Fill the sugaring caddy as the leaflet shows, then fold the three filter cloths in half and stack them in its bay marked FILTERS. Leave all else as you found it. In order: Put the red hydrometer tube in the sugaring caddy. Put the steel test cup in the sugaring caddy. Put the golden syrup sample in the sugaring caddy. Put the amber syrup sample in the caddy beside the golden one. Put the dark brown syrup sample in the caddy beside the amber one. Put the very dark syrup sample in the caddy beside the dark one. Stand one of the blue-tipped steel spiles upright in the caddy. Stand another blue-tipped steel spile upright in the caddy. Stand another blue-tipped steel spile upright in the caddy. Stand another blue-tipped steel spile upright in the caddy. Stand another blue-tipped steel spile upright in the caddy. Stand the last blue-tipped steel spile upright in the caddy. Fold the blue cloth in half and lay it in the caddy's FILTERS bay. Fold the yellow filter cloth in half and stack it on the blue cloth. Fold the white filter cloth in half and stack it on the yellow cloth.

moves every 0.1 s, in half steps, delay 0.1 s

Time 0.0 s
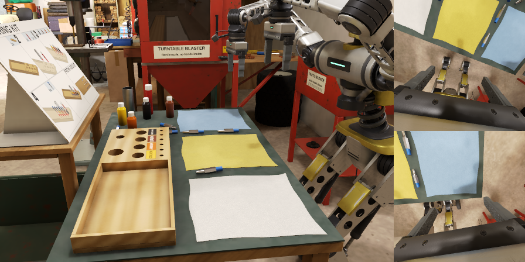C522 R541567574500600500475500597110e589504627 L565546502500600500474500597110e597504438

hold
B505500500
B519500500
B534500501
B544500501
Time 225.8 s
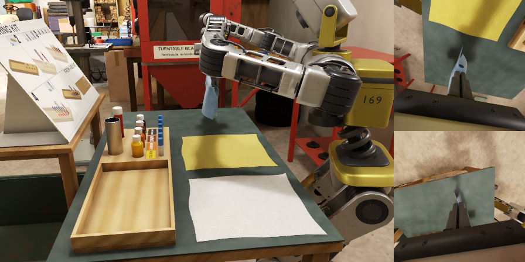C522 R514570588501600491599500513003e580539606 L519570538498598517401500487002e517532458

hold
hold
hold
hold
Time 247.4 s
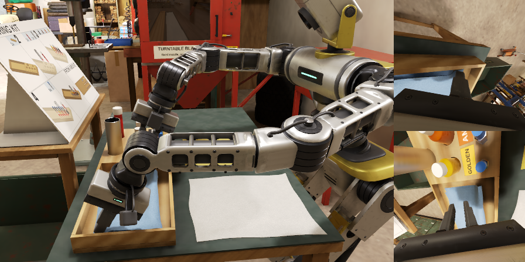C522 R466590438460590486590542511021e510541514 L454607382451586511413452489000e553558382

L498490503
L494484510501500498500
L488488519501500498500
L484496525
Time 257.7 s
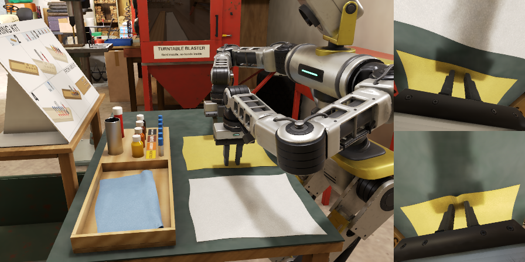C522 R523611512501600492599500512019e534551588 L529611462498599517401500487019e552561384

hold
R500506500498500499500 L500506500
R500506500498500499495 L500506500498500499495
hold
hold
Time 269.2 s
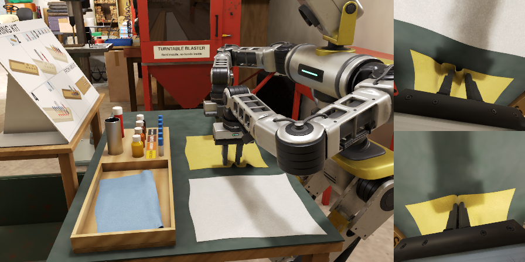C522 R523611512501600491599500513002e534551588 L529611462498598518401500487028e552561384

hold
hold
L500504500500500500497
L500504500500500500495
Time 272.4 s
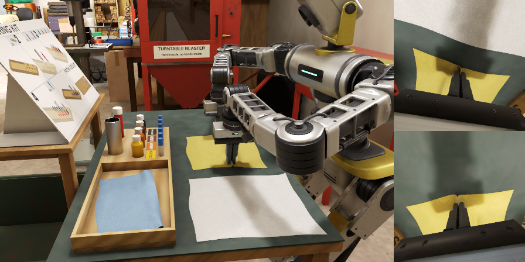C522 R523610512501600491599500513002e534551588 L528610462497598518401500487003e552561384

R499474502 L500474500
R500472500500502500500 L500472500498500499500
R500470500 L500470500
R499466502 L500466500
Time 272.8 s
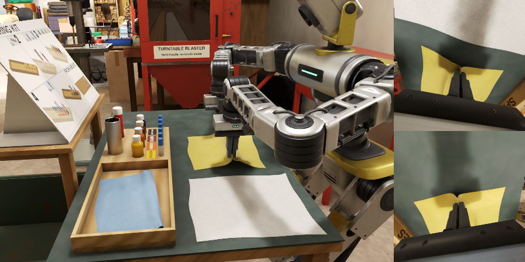C522 R523604512501600491599500512002e534549588 L528604462498598517401500487003e551558384

R500462500 L500462500
R500456500 L500458500500502500500
R500454500 L498454499
R497454501 L498452499
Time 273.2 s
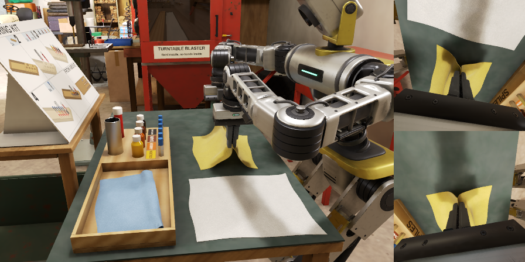C522 R523595512501600491599500512002e534547588 L528595462498598517401500488003e550554385

R497452501 L498452499
R498452499 L498452499
R498452496 L498454496
R492454490 L495454490
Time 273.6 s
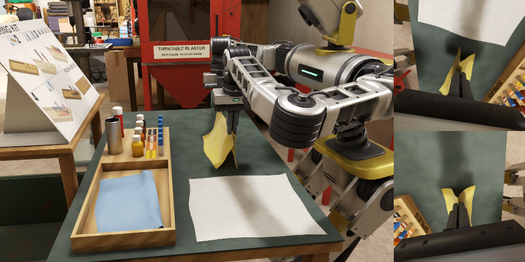C522 R523585512501600491599500512002e533544587 L528585462498598517401500488003e549548385

R489456484502500501500 L492454483499500502500
R486456473501500503500e471476470 L486456473498500503500
R483458466500500504500e470472465 L485458467500498504500
R484462469500500504500 L485462467500498504500
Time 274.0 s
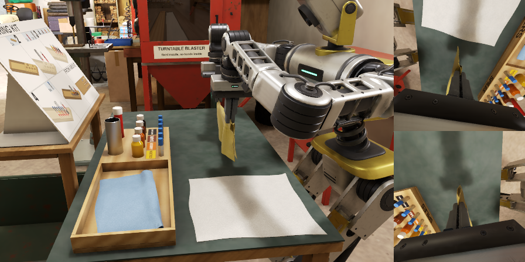C522 R520575507500600491599501512002e528540582 L526575458496599517401498488003e550543384

R485470472500498504500 L487468471
R489478479500498504500 L490478478498500503500
R494486487 L495488485
L497494493
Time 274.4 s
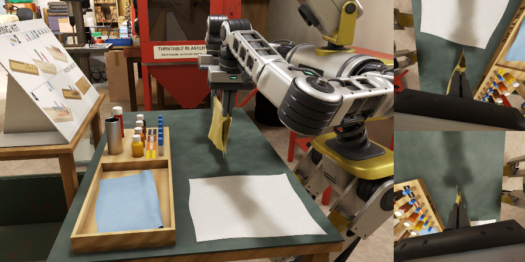C522 R518569502497600491599504513002e523536576 L523569452493598516401495487003e553540381

R498498499
hold
hold
hold
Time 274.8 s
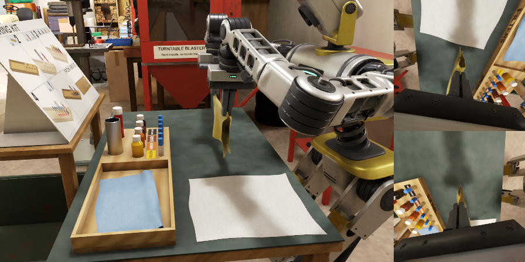C522 R517569501497600491599504513002e523535575 L523568452493598516401495487003e553539380

hold
hold
hold
hold
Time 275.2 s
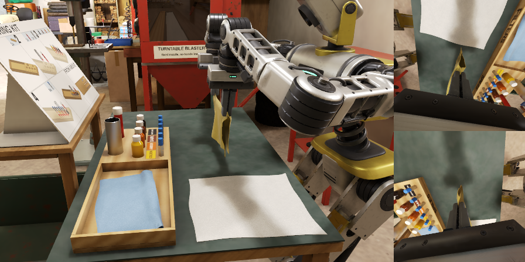C522 R517569501497600491599504513002e523535575 L523568452493598516401495487003e553539380

hold
hold
hold
hold
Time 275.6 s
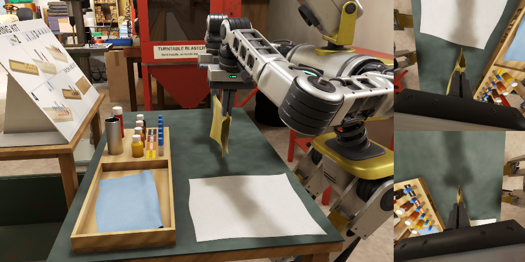C522 R517569501497600491599504513002e523535575 L523568452493598516401495487003e553539380

hold
hold
hold
hold
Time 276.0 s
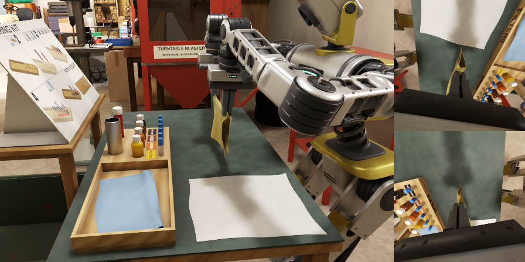C522 R517569501497600491599504513002e523535575 L523568452493598516401495487003e553539380

hold
hold
hold
hold
R499500494e495508492 L499500494
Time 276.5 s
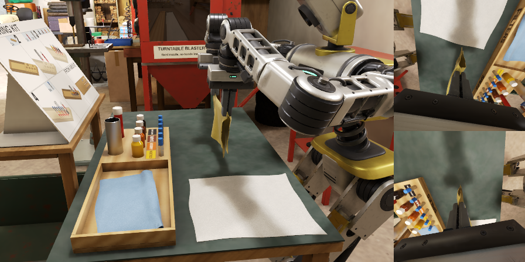C522 R517569501497600491599504513002e523535575 L523568452493598516401495487003e553539380

R496498488501500503500 L498498487501500503500
R493496477500500504500 L494496475
R492494464500502504500 L492494464500500504500
R488496450499502506500 L488496450499500506500
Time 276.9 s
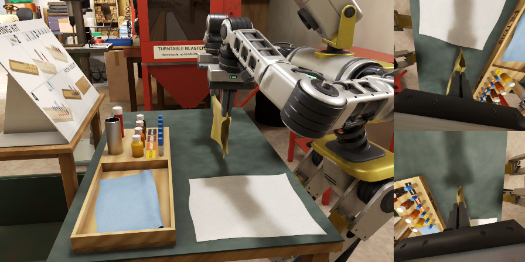C522 R517568499495599491599506513002e521536572 L523568449492598516401494487003e554540379

R486494439499500506500 L486494439499500506500
R484492431499500509500 L484492431499500506500
R482492427499500509500 L483492426499500509500
R481492425498500511500 L482492423499500509500
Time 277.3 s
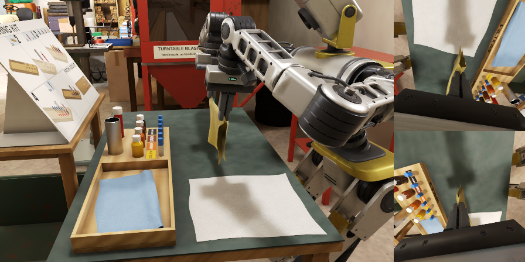C522 R514567486491599491599510512002e515533561 L520567437488598515401489487003e561541371

R481492425498500511500 L482492423498500511500
R479492423498500511500 L479492423498500511500
R477492424498500511500 L477494424498500511500
R473494426498500511500 L473494426498500511500
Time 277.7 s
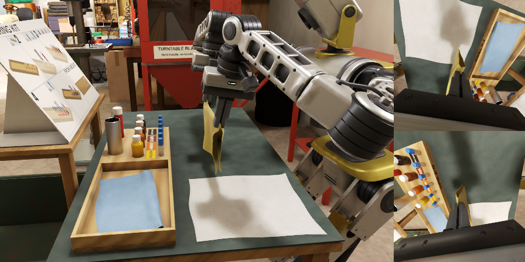C522 R510565470484598490598517512002e511530545 L516565420480597515402482488003e570543363

R471496430497500512500 L472494428498500511500
R468496431497500512500 L468496431498500511500
R462496432499500513500 L464498433497500512500
R458498439499500513500 L459500437497498512500
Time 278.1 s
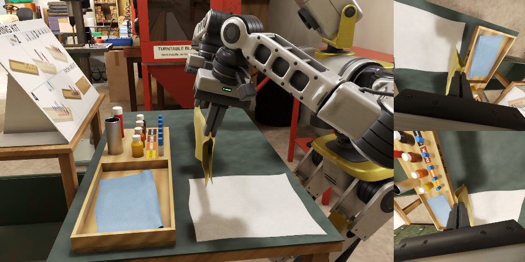C522 R504564454476596488596525512002e510528531 L510564405473595514404474488003e577544359

R454500445499498513500 L455500444499498513500
R449500457497498512500 L450498455499500513500
R444500465497500512500 L447498464497500512500
R439500476497500512500 L441500477497500512500
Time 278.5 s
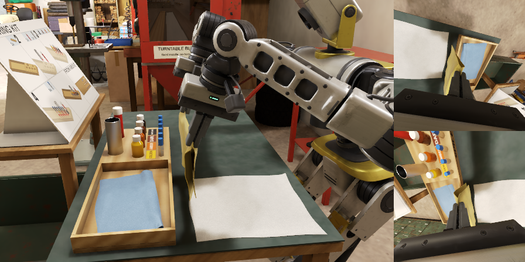C522 R494564442468594488593534512002e511527520 L500564392464592513407466488003e578545358

R434502485499500513500 L437502484497500512500
R431502490499500513500 L434502489500500512500
R432502493497500512500 L433502491500500512500
R432502493497500512500 L434502492497500512500
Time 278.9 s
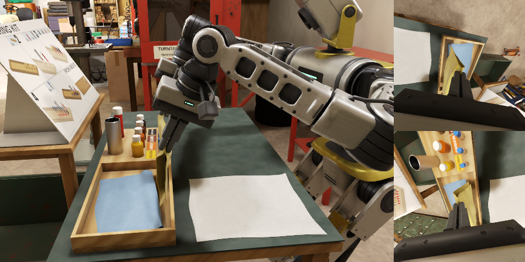C522 R483564438461591487591541511002e512528516 L489564389458590512410459489003e573546362

R432502493499500513500 L434502492497500512500
R434502492499500513500 L434502492499500513500
R436502493497500512500 L434502492499500513500
R438502494498500511500 L439502492498498511500
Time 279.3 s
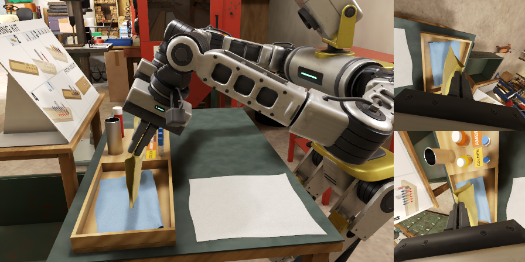C522 R466564436452586486586550511002e512529513 L473564387449585511414450489003e566546367

R442504495499500509500 L443504493499498509500
R448508493499500509500 L449506494499500509500
R452510494499500509500 L454508495499500509500
R457510494499500506500 L457510494499500506500
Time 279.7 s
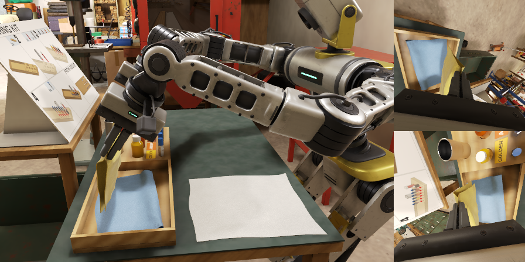C522 R454565435446583485583556510002e513531508 L460566385444582510417445489003e559545373

R460510496499500506500 L461512495499500506500
R464512497 L464510497
R467510496500500504500 L467510496500500504500
R474508496 L473506497
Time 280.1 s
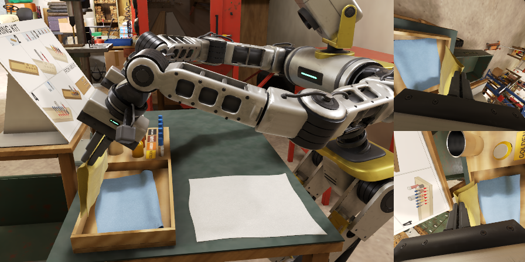C522 R446568434443581484580559510002e514534503 L453568384441580510420441490003e553545379

R480506497501500503500 L480506497
R487504499 L487504499499498502500
R491502499499500502500 L491504499
hold
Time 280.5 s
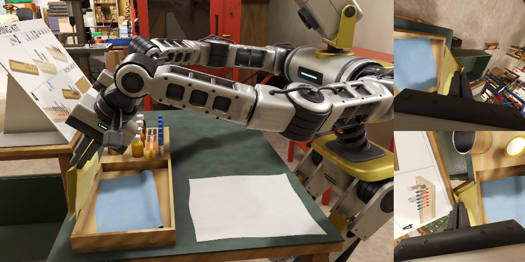C522 R441569433442580484579560510002e516535498 L447569383440579510420440490003e550544384

L498500499
R500500500
hold
L500500500502500501500
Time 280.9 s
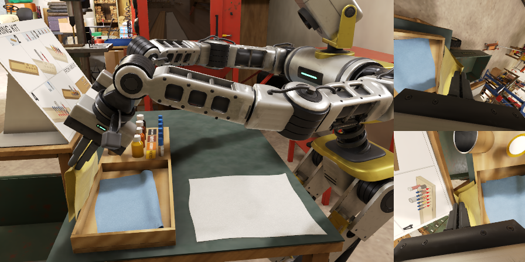C522 R440569433441579484579560510002e516535498 L446570383439579509421440490003e550544385

hold
hold
hold
hold
R502502501 L503500499
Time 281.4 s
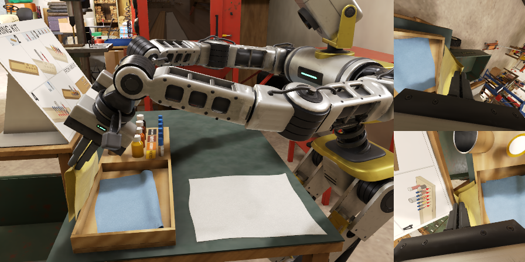C522 R440569433441579484579560510002e516535498 L446570383439578510421440489003e550544385

R504504500 L506502501
R507506500 L511506502
R512508500500498500500 L513510501500498500500
R513512501 L516514501
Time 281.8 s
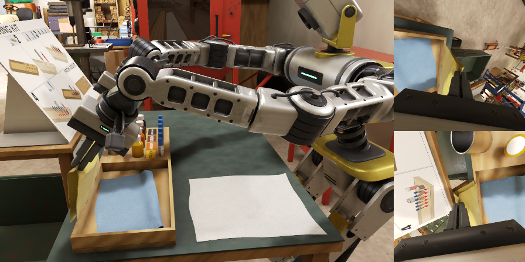C522 R441570433441579484579560510002e516535500 L448570384439578510421440489003e551545383

R512516503500498500500 L520516503500498500500
R512520503500496500500 L518520502500498500500
R512522503 L515522502500498500500
R514524504 L517524503
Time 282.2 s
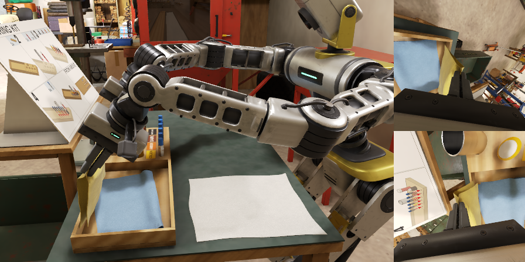C522 R444574433442579482579561512002e513537504 L452574384438578509421439488003e555549377

R515526502501498498500 L517524503501498498500
R518526502 L520524503
R518524504501500498500 L521526504
R523524505 L524524503499500497500
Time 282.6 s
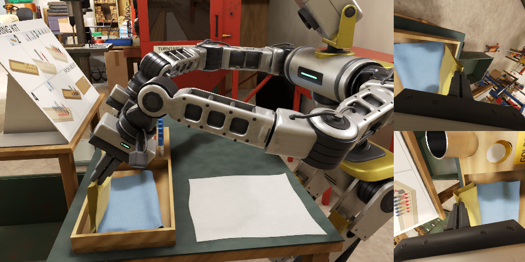C522 R448580434442580482579560513002e512539508 L456579385439579508421440487003e558552374

R524524503500500496500 L524524503500500496500
R524526503 L524524503
R524526503500500496500 L525526501500500496500
R524526503 L526526504
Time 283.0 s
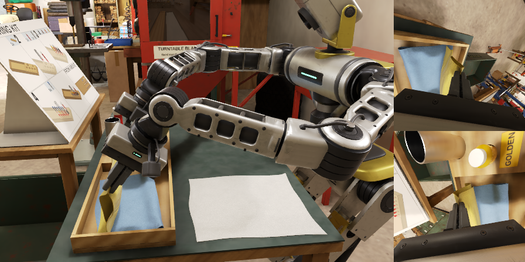C522 R453585435444581482580558513002e511540511 L461585385441580508420442487003e563555370

R523524505502500497500 L526524504502500497500
R526524504502500497500 L524526503502500497500
R526524504500500496500 L522524502
R523526505 L523526505499502497500
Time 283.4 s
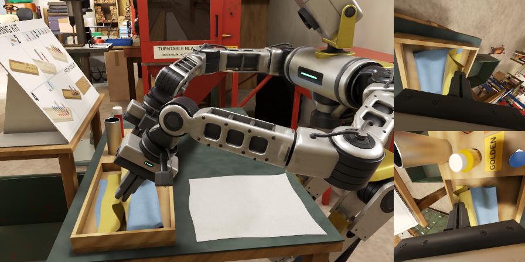C522 R458590436446583483582556513002e510542513 L466590386443581509418444486003e567558367

R524526503499500497500 L524524503500500496500
R524524503502500497500 L524524503500500496500
R524522503502500497500 L524524503500500496500
R524520503500500496500 L524520503500500496500
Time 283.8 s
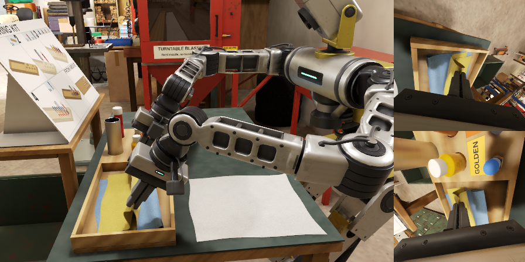C522 R463595436448584483583554513002e509544515 L471595387445583509417446486003e570560365

R523518505501500494500 L524516503500500496500
R523516505501500494500 L524516503501500494500
R522514502501500494500 L524514503501500494500
R520512503501500494500 L521510501501500494500
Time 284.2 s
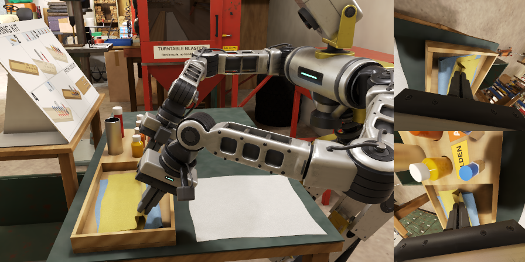C522 R468599437452586484585551514002e509546517 L476599388448585510415449486003e573561363

R518508502501500494500 L516508501501500494500
R513506501500500496500 L511506502
R507504500 L508504503
L504502500
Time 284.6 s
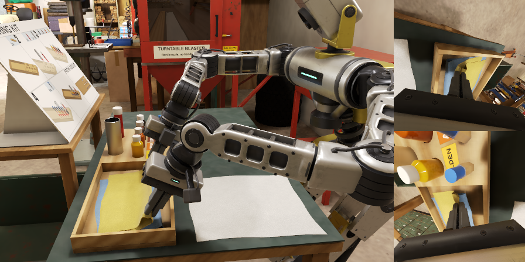C522 R471601438455588484587547514002e509546517 L479601388451586510413452486003e575562362

L503502499501500498500
hold
hold
R500500500500500500518 L498500499500500500517
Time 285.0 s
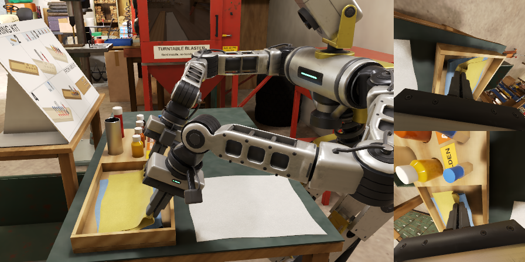C522 R472601437455588484587547514002e509546517 L480601388451587511413453485003e576562362

hold
hold
hold
hold
